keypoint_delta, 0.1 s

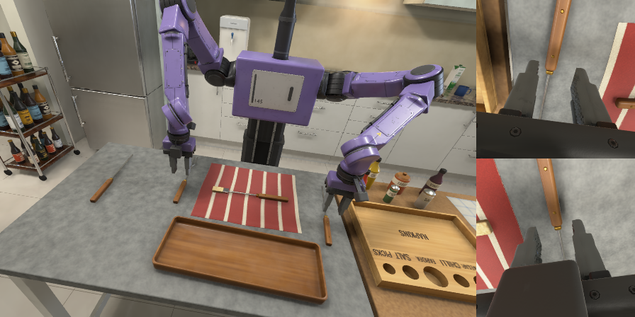R -152 498 634, 1 100 0, -99 1 10, 38. L 347 501 501, 0 100 0, -98 0 21, 38. Base. Camera 584, 5 56 82, 100 -10 0

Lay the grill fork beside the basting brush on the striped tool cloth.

R500511500 L500500500 B500500500
